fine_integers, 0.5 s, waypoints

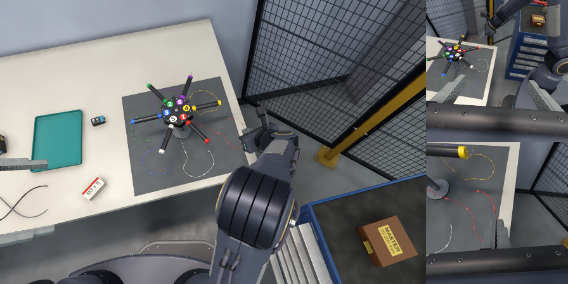R 545 -295 937, 56 29 -78, 45 -89 -1, 1. L 277 114 1255, 25 -73 -63, -95 -32 -1, 110. Camera 187 -182 1698, 39 0 -92, -1 -100 0
54471,-29525,93733,-27452,-6423,-9675,88,27745,11428,125549,19990,-14363,9545,11000

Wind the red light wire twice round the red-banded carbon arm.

46881,-28147,94868,-25177,-7859,-11768,297,27746,11385,125556,19998,-14373,9554,11000
